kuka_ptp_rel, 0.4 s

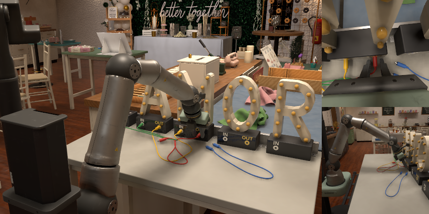R joints -4 19 -14 101 17 32 -20, 635 -61 840, 49 0 -87, 0 -100 0, 26. Torso joints 283. Base. Camera -549 -531 1353, 84 46 -30, 48 -88 -1

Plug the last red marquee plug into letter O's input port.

PTP_REL {A1 -0.19, A2 -2.01, A3 -0.15, A4 0.58, A5 -0.71, A6 1.27, A7 0.08}
